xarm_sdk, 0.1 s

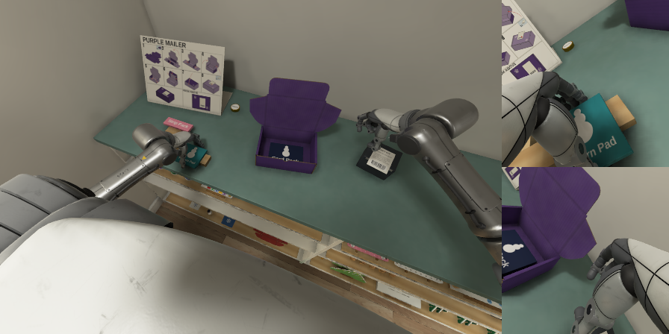R 663 -145 203, 7 5 -100, 78 61 9, 29, tips 15 19 123, 16 83 124, 7 47 80, -11 43 71. L 470 449 30, 0 -9 -100, -100 -1 0, 104, tips 8 15 131, 25 -108 136, 6 -110 135, -12 -110 131. Base. Head 24 57. Camera 118 29 699, 49 21 -84, 40 -92 0
right.set_servo_cartesian([663.2, -144.7, 203.2, 174.8, 0.1, 128.0])
right.set_gripper_position(241)
right.move_thumb(14.5, 19.2, 122.5)
right.move_index(16.3, 82.7, 123.8)
right.move_middle(7.1, 46.8, 79.8)
right.move_ring(-10.6, 43.4, 71.3)
left.set_servo_cartesian([469.5, 449.2, 30.4, 179.9, -5.2, -89.6])
left.set_gripper_position(850)
left.move_thumb(8.2, 14.8, 130.8)
left.move_index(25.2, -108.3, 135.8)
left.move_middle(6.4, -110.0, 135.3)
left.move_ring(-11.6, -110.2, 131.0)
base.move(0.0, 0.0, 0.0)
head.move(23.5, 57.3)

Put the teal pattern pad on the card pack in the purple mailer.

right.set_servo_cartesian([663.4, -144.6, 203.1, 174.7, 0.1, 128.0])
right.set_gripper_position(242)
right.move_thumb(14.9, 19.0, 122.6)
right.move_index(16.3, 82.8, 123.8)
right.move_middle(7.1, 46.1, 79.2)
right.move_ring(-10.7, 43.4, 71.4)
left.set_servo_cartesian([469.5, 449.5, 31.1, 179.9, -5.2, -89.6])
left.set_gripper_position(816)
left.move_thumb(9.2, 9.8, 132.8)
left.move_index(25.2, -104.3, 134.8)
left.move_middle(6.4, -105.0, 135.3)
left.move_ring(-11.6, -104.2, 131.0)
